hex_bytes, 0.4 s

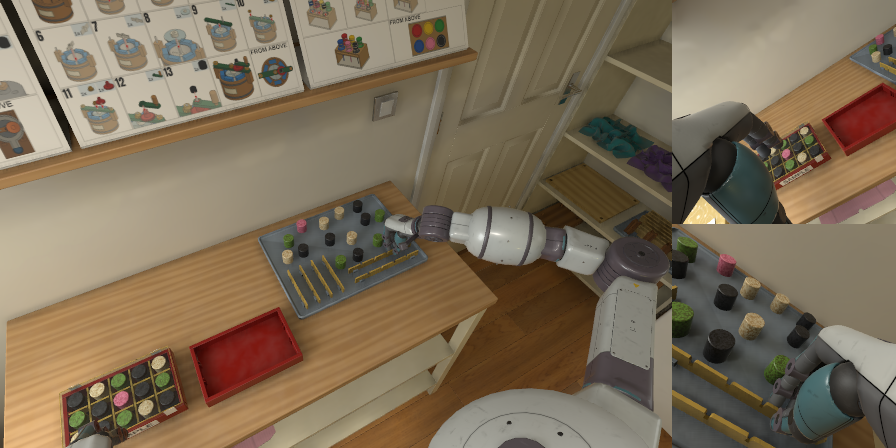R 201 985 769, 0 100 1, -48 0 88, 1, tips 22 47 154, 34 68 155, 9 68 155. L -308 693 92, 1 100 1, 48 0 -88, 119, tips 21 14 152, 30 -130 154, 6 -130 154. Base. Camera 1024, 1 75 66, 100 -1 0

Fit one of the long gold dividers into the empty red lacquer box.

81D7FD6C8800800800FFF8198C07A67E67C67DC7FC7C37D5800800800800800800000800800800800800800800800800800800800
